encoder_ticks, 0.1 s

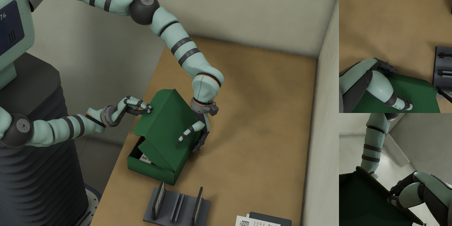R joints 48 -13 -91 45 -48 -110 162, 447 172 159, 97 24 2, -1 0 100, 0, tips 14 33 104, 19 44 106, 4 45 104. L joints 69 40 -79 48 -91 75 -120, 578 182 81, -22 -81 -55, -30 -48 82, 71, tips 12 2 104, 18 -80 106, 3 -81 105. Torso joints 325. Base. Camera 1003 -580 1211, -36 56 -75, 84 54 0
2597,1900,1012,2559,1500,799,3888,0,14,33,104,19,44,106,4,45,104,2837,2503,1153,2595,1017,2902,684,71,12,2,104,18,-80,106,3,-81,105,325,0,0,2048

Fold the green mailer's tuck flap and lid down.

2602,1911,1013,2583,1512,814,3867,0,17,55,94,15,27,97,4,37,100,2838,2501,1151,2593,1019,2910,684,56,12,2,104,18,-81,106,0,-73,105,324,0,0,2048
